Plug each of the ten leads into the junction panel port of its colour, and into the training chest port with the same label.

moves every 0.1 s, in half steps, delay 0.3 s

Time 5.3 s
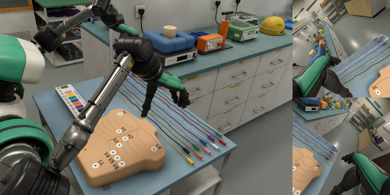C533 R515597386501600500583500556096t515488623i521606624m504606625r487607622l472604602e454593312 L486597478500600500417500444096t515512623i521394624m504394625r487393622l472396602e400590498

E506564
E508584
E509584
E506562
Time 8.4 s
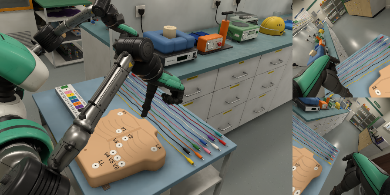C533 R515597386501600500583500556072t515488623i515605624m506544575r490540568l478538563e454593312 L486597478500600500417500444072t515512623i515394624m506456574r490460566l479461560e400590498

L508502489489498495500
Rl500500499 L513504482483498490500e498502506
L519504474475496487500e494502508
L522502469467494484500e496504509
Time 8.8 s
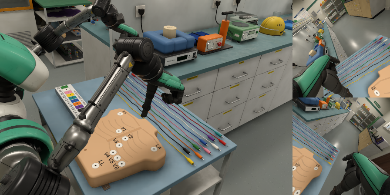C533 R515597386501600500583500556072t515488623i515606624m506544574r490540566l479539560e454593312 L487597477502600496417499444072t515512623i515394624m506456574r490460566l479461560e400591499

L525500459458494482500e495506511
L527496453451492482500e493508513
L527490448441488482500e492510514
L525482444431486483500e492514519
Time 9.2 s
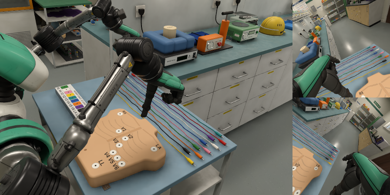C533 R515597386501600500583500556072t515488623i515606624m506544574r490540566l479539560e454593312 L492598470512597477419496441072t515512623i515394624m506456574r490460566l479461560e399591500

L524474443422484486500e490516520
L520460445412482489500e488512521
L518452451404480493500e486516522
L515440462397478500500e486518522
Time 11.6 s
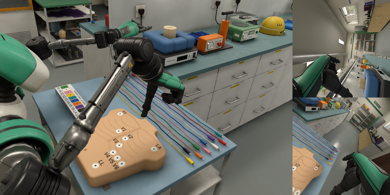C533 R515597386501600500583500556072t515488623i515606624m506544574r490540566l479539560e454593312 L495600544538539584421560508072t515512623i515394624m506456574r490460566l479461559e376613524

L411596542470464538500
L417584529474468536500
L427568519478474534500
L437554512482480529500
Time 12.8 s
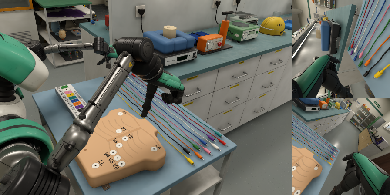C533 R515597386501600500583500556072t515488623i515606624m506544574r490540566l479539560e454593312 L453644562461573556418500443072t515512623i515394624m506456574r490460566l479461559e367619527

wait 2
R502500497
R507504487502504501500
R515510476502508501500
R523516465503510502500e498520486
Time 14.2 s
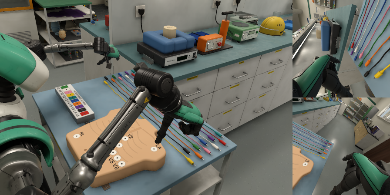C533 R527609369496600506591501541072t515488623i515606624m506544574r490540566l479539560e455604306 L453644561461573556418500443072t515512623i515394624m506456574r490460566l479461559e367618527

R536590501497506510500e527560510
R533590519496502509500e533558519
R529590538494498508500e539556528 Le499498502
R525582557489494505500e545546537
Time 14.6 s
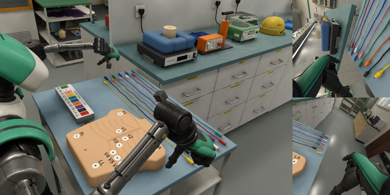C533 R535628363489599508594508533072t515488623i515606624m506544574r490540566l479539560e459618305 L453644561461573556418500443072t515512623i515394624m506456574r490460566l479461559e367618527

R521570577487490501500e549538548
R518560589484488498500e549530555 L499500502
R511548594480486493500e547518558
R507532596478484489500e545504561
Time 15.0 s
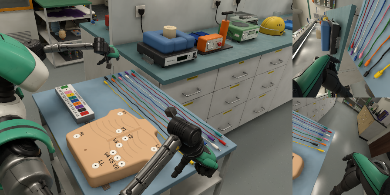C533 R542648375483599501592515536072t515488623i515606624m506544574r490540566l479539560e470631314 L453644561461573556418500443072t515512623i515394624m506456574r490460566l479461559e367618527

R503518596476484485500e542494565
R501506592476484483500e538484564
R501496584475484480500e532478562
R501488577476486475500e525472557
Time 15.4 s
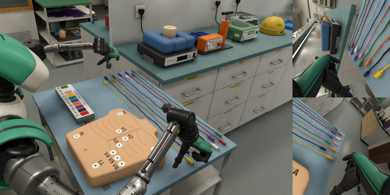C533 R544656395491598483589516544072t515488623i515606624m506544574r490540566l479539560e480633328 L453644561461573556418500443072t515512623i515394624m506456574r490460566l479461559e367618527

R500480569477486474500e520466554
R499476556477488474500e515466545
R501474547479490475500e511466543
R501472540482492477500e508466537
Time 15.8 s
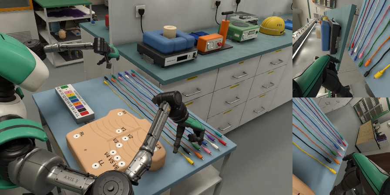C533 R545653411510593465586510551072t515488623i515606624m506544574r490540566l479539560e486627341 L453644561461573556418500443072t515512623i515394624m506456574r490460566l479461559e367618527

R499474532484494481500e503470530
R500476524487496483500e503478527
R500480517490496486500e502482518
R500488510493498490500e500488510
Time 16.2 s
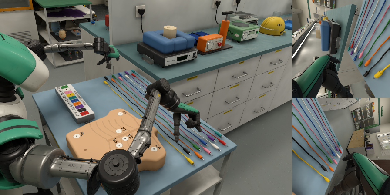C533 R546648419526585454584504555072t515488623i515606624m506544574r490540566l479539560e488621347 L453644562461573556418500443072t515512623i515394624m506456574r490460566l479461559e367618527

Re499492504
hold
R498500499
hold
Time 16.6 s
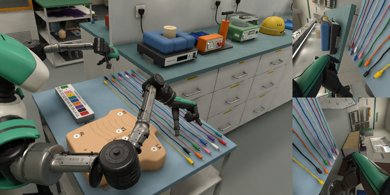C533 R547644422535579449583500556072t515488623i515606624m506544574r490540566l479539560e488617352 L453644562461573556418500443072t515512623i515394624m506456574r490460566l479461559e367618527

hold
R508522506t500504501i500496501 L508522506t500496501i500504501
R516546512t500510502i500491502 L515544510t500490502i500509502
R521558515t500511501i500488501 L521558512500502500500t500489501i500512501
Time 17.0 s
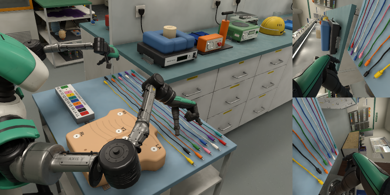C533 R547644422535579449583500556072t515488623i515606624m506544574r490540566l479539560e488617352 L453644562461573556418500443072t515512623i515394624m506456574r490460566l479461559e367618527

R521558515t500511500i500487496 L521558515t500489500i500513496
R518552513t500510495i500489491 L520554514t500490495i500511491
R515544510t500510489i500489485 L516544509t500490489i500511484
R508526506t501511483i501489486 L509524504t501489483i501511486
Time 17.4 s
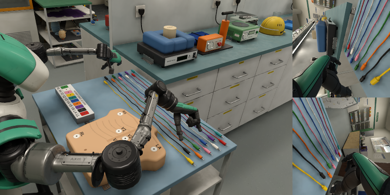C533 R550654425534579449583500556055t515499625i515593625m506544574r490540566l479539560e489620354 L456654564462573556417500444055t515501625i515407625m506456574r490460566l479461559e369621527

Rt500510487i501490492 Lt500490487i501511492
R500498500t500512492i501490497 Lt500488492i501510498
Rt501511498i501489500 Lt501490497i502511500
Rt501511499i501490500 Lt501489499i501510500
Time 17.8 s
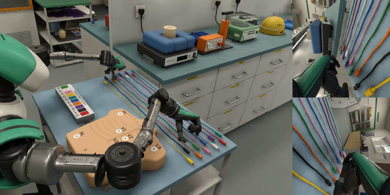C533 R553662427534579449583500556029t516515609i516575608m506544574r490540566l479539560e489624356 L459661566462573557417500444029t516485609i516425608m506456574r490460566l479461559e372625526

Rt501507500i500495500 Li500505500
Rt501505500i501497500 Lt501495500i500503500
Rt500502500i500499500 Li500501500
Rt500502497i502490496m500500498r500501498l500500499 Lt500498498i501509496m500500499r500500499l500500499
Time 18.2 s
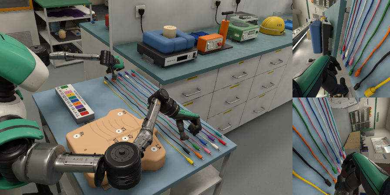C533 R553662427535579449583500556010t517528607i518564608m506544574r490540566l479539560e489624357 L459661566462573557417500444010t517472606i518437608m506456574r490460566l479461559e372625526

Rt500499500i500499500m499500500r500501500l500501500 Lt500501500i500501500m500500501r499500500l500499500
Rt500501500i500499500m500500501 Lt500499500i500501500m500500501r499500500l501500500
Rt500501501i499504502m500500501r500500501l500500501 Lt500499501i499496502r500500501l500500501
hold
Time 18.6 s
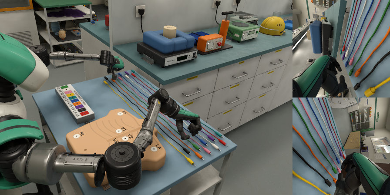C533 R553662427535579449583500556005t517531605i519558606m506544573r490540565l479539559e489624357 L459661566462573557417500444005t517469605i519442606m506456574r490460566l479461559e372625526

hold
hold
R507516497500498500500t500502500i500499500e500498497 L499518504t500498500i500501500
R516532494t500503499i500497499m500500499r500500499l501500499 L500538510t500497499i500503499m500500499r500500499l501500499
R519534494500498500500t500501500i500499500m500501500r500499500l501500500 L501544513500502500500t500499500i500501500l501500500
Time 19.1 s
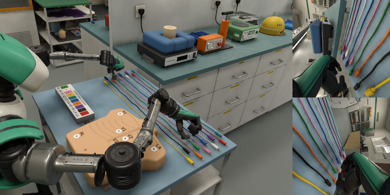C533 R553662427535579449583500556006t517532606i518562608m506544574r490540566l478539560e489624357 L459661566462573557417500444006t517468606i518438608m506456575r490460566l478461560e372625526

R516532494m500500501r500499500 L502536511t501497498i501504498l500500499
R513524492m500500501r500500501 L496528509t500500501i500500501l500500501
R508518489r500501500 L493520510t500501501i500499501m500500501l500500501
R505514489 L493518510l501500500
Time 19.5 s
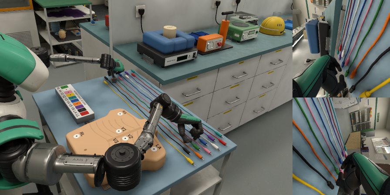C533 R556667426535579449582500557003t517534606i518560608m506544574r490540566l479539560e489625356 L459668567462573557417500444003t518466606i518440608m506456574r490460566l479461559e372627526

R506514492 L493516510
R503510495
Le497494500
L499506502
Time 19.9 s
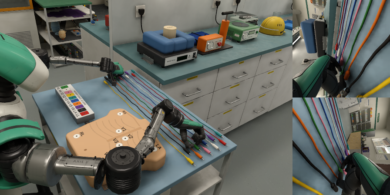C533 R558671424535579449582500558004t517533606i518560608m506544575r490540566l479539560e489627355 L458673569462573557417500445003t518466606i518440608m506456574r490460566l479461560e371629527

Li499500500
hold
hold
Rt500502500i500498500 Lt500498501i500502501
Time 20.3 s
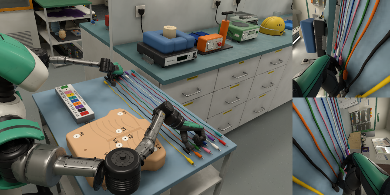C533 R558672423536579450582500558003t517534606i518560608m506544575r490540566l479539560e489627355 L458673570463573557417501445003t517466606i518440608m506456575r490460566l479461560e371629527

R500504500t500504500i500495500 Lt500496501i500504501
Li500505500
Rt500499500i500499500 Lt501499499i500502499m500500499
Rt501504497i501495497m500500498r500500498l500500498 Lt501494496i501506496m500500497r500499498l500500498
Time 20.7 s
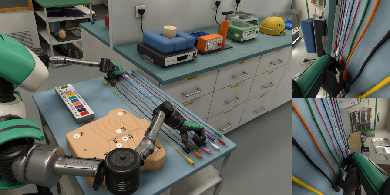C533 R558672423536579450582500558003t517534606i518560608m506544575r490540566l479539560e489627355 L458673570463573557417501445003t517466606i518440608m506456575r490460566l479461560e371629527

Rt502510495i502491495m500500497r500500497l500500497 Lt502489493i502511493r500500497l500500497
Rt502513493i503488493m500500497 Lt502488493i502512493m500500497r500500497
Rm500500497r500500497l501500497 Lm500500497r500500497l501500497
Rm500500497r500500497 Lm500500497r500500497
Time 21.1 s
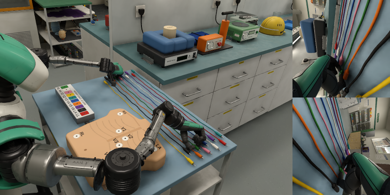C533 R558672423536579450582500558001t517535606i518558607m506544573r490540565l479539559e489627355 L458673570463573557417501445000t517464606i518441607m507456573r490460564l479461558e371629527

Ri496490495m500500497r500500497l501501498 Lm500500497r500500497l501499498
Rm500500497r500500497l500500498 Lm500500497r500500497l500500498
hold
Rt503512494i499488493m500500497r500501497l500500498 Lm500500497r500499498l500500498
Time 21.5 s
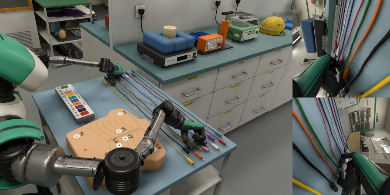C533 R559671423536579450582499557000t517537605i526556607m506544570r490540562l479539556e489627355 L457673570463573557417501445000t517464606i518441607m507456569r490460561l479461555e371629527

hold
Rm500500497l500501498
Rm500501498r499501499 Lm500499498r499499499l500499499
R501502498500500503500 L501500498497502500500
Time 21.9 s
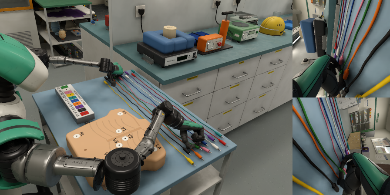C533 R558672424536579450582499558000t516536606i521558607m506544566r491540559l479539553e489627355 L457673570463573557417501445000t517464606i518441607m507456566r490460558l479461553e371629527

R497488500503496510500 L501484496491504499500
R495470504505492513500t503513493m500501499r500501499l500501499 L501468491484506498500r500499499l500499499
R492458504507490515500t503510495i500490494 L501456488482508497500t501492496i501508496
R485454504508490516500t502506497i499493496r500501499 L499456487482508497500t501495498i501506498r500499499
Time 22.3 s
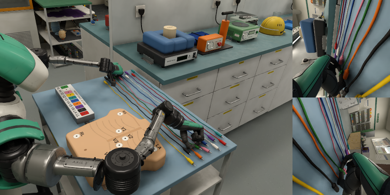C533 R558672424536579450581500558000t516536606i521558608m506545563r490542557l479540552e489627355 L457673570463574557417500445001t517464606i518441607m507455563r490459557l478460552e370629527

R477456505509490519500t502505498i499494497 L494458484482508497500
R467460506509490521500e497480488 L491460479478508496500t501495497
R453460503509488521500 L487462471476510495500i501505497r500499500
R437458502510488524500t501506497 L480462463475510497500
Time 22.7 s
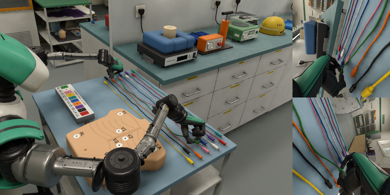C533 R556665425530585457577505563001t516536606i519558608m506546563r490543556l478541551e489625352 L458666568467581549414495450001t517464606i518441608m507455563r490458556l478459551e368626527

R426458501511488525500t501508496i501493496 L474462457474512496500
R420460502513486527500t502509495i502491495 L474464454471512496500t501493497i501506497
R417462502512486528500t502510495i502490495 L472466453471512496500t501492496i501507496e467488501
R417462502512486528500t501512494i502489494 L471466455471512496500t501491495i502508495
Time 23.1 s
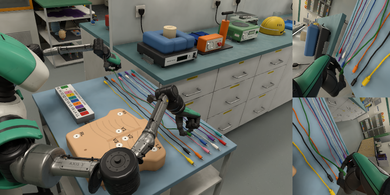C533 R546656426519592465570513570001t517536606i518558608m506546563r490543556l478541551e488621348 L455658561472589537410490457001t517465606i518442608m507455563r490457556l478459551e363624528

R417462502512486528500t501513493i502488493 L470466456471512496500t501489494i502510494
R416464501512486528500t502513493e492492480 L470468456471512496500t501488493i502511494
R415468498512486528500e492494480 L465472460471510496500t502487493i502512493
R416472497512486528500e492498480 L461476465469512495500
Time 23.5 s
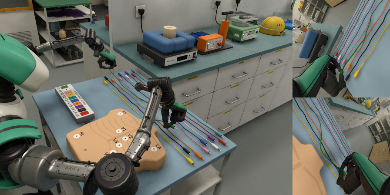C533 R528648427503597475559518579000t517536606i518557608m506546563r490543556l478541551e486620343 L450650551478596520406485469001t517465606i518442608m507455563r490457556l478459551e356622528

R417476495512486528500 L458482470469512495500
R417480495512486528500 L454488475471512496500
R416486494512486528500 L449492478471512496500
R417492492512484528500 L444496485471512496500
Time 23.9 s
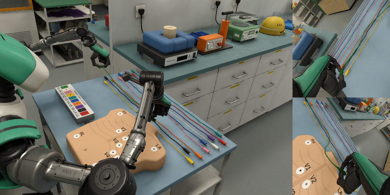C533 R509641427486598484546521586000t517536606i519557608m506546563r490543556l478541551e485620338 L443644541483599500403483481001t517465606i518442608m507455563r490457556l478459551e349622528

R417496489513484529500 L440502491470512498500
R416500487513486529500 L435508495470512498500
R416504487512486528500 L432510498471512496500
R416506487512486528500e480508463 L430512501471512496500
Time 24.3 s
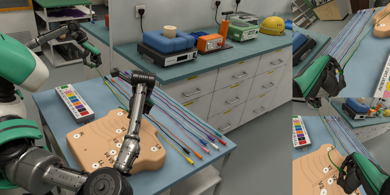C533 R490638426469595490532520593000t517536606i519557608m506546563r490543556l478541551e483622333 L432642535485597481402484493001t518465606i518442608m507455563r490457556l478459551e340624527

R414508485511486530500 L430514501471512496500
R417508485512486528500 L431516500471512496500
R422510486512486528500 L435516498472512497500t501489493i502510494
R429512489512486528500 L447518492472512497500t501487493i502511494
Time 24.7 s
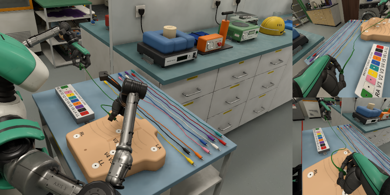C533 R472638424452587494517516597000t517536606i519557608m506546563r490543556l478541551e479624326 L417644534485591461401487506001t518465606i518442608m507455563r490457556l478459551e329626524

R441518492512488528500 L465520480474512496500t501490494i502509495
R454524496511488525500 L481524469474512496500t501494497i501506497m500500499
R456530496510488524500t501510495i502490494 L488530459475512497500t501495497i501505497
R456532496508490520500t500506497i501493496 L489534457480508498500
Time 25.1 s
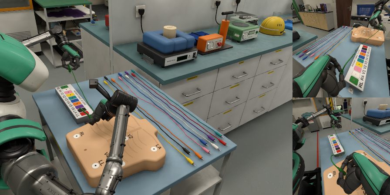C533 R452640421434575495503509600000t517536606i519557608m506546563r490543556l478541551e474627318 L403647532484580442402493518001t517464606i518442608m507455563r490457556l478459551e320627520

R456528496507494515500t500505498i501494497 L489530457487506498500
R464520496504496508500 L488520465491504499500
R480510498 L494510481
hold
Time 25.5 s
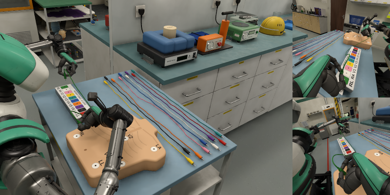C533 R443645420424565494494502600000t517536606i518557608m506546563r490543556l478541551e472630316 L400653524482571432403499525001t518465606i519442608m507455562r490457556l478459551e317628519

R502500501
hold
hold
R497502500499500504500 L502504501498500499500
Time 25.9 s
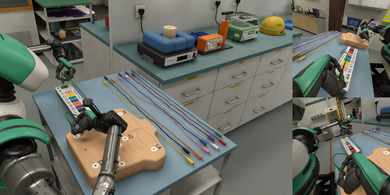C533 R438648419422562494492500600001t516536606i518557608m506546563r490543556l478541551e471630315 L399655519481568429404501527001t518465606i519442608m507455562r490457556l478459551e315627517

R496508502500500507500 L503510502496500495500
R496510502499502509500 L503510502
R496508502497502508500
R494508501497500508500
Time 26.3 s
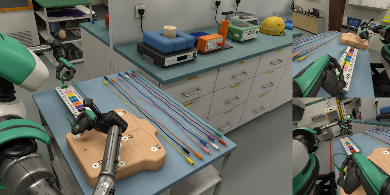C533 R438648420421561494492500600001t516536606i518557608m506546563r490543556l478541551e472630315 L399656519481568429404501527001t518465606i519442608m507455562r490457556l478459551e315627517

R494508501497500508500
R499508502
R502508501
R502506501
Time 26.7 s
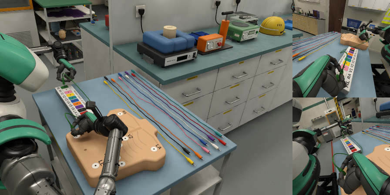C533 R437650420417555493493501600001t516536606i518557608m506546563r490543556l478541551e472631316 L399657520482567428404503527001t518465606i519442608m507455562r490457556l478459551e315628517

R500504500
R500502500
R500502500
hold
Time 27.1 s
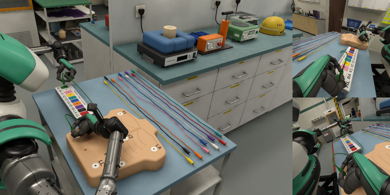C533 R437652420416554493493502600001t516536606i518557608m506546563r490543556l478541551e472632316 L399657520482567428404503527001t518465606i519442608m507455562r490457556l478459551e315628517

R501500498501500498500
R503500500501500496500 L500502500
R503500500501500496500 L500506500
R504500501500500493500t501507497i502493496 L500506500
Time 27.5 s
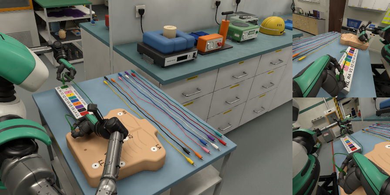C533 R437652420416555493493502600001t516536606i518557608m506546563r490543556l478541551e472632316 L399657520482567428404503527001t518465606i519442608m507455562r490457556l478459551e315628517

R506500499500500493500t501508496i502492495 L500504500
R506500499500500493500t501509495i502491494
R504500501500500493500t501511495i501490494 L500502500
R506500502500500493500t501512494i501489493 L500504500
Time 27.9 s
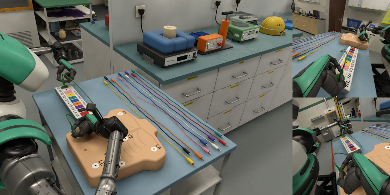C533 R438652420419558493493502600001t517536606i519557608m506546563r490543556l478541551e472632316 L399658520482567428404503527001t518465606i519442608m507455562r490457556l478459551e315628517

R507500500500500493500t501513493i501488492 L500504500
R507502500500500493500i503487492
R506500499502500494500t501512494i499490494 L501502498
R502500501501500496500t502513493
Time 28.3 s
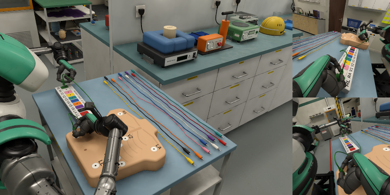C533 R439652421422562494493502600001t517535606i518558608m506546563r490543556l478541551e472631316 L399659520482567428404503527001t518465606i519442608m507455562r490457556l478459551e315628517

Rt503512494i502489493
Rt502511495i502490494 L500500500
Rt501506497i500494496
Rt501507497i499493496
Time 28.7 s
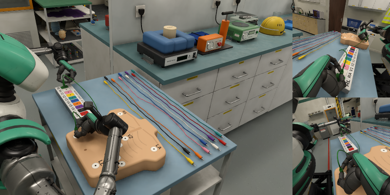C533 R440653421425565494494502600001t516536606i518558608m506546563r490543556l478541551e472631316 L399659520482567428404503527001t518465606i519442607m507455562r490457556l478459551e315628518

Rt501506497i501493496
hold
hold
hold
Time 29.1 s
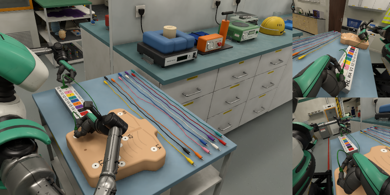C533 R440653421425565494494502600001t516536606i518558608m506546563r490543556l478541551e472631316 L399659520482567428404503527001t518465606i519442607m507455562r490457556l478459551e315628518

hold
hold
hold
Rt502507496 Lt500493497i501506497m500500501
R500502500t502509496i502491495 L498502499t500492496i501507496
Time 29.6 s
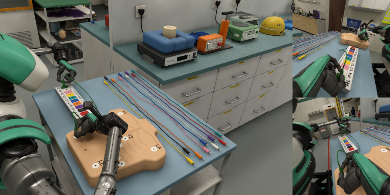C533 R440653421425565494494502600001t516535606i518558608m506546563r490543556l478541551e472631316 L399659520482567428404503527001t518465606i519442607m507455562r490457556l478459551e315628517

Rt501509495 Lt500491496
L500502500i501508496
R501502498 Lt501489494i502510495
Lt501487493i502511494
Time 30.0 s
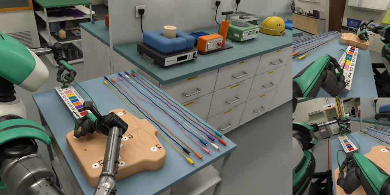C533 R440653421425565494494502600001t517535606i519558608m506546563r490543556l478541551e472631316 L399659520482567428404503527001t517465606i518442607m507455563r490457556l478459551e315628517

R500502500t501510495i501490494 L500502500t501485492i503513493
Rt502512494i502488492 Lt501483490i503515491
Rt502514492i503486491 L500504500t502482489i504516490
R500502500t502516491i503485490 L501506498t502481489i504517489
